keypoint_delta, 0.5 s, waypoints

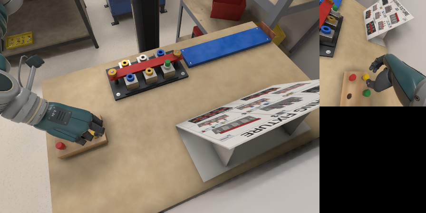R -197 445 157, 1 100 0, 99 -1 -14, 28, tips 15 25 124, 23 68 125, 6 68 125, -10 40 66, -21 39 59. Base. Camera 1386, 0 89 46, 100 0 0

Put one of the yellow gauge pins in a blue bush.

R500531501495500500503501498t500500500i500500500m500501500l500500500 B500500500
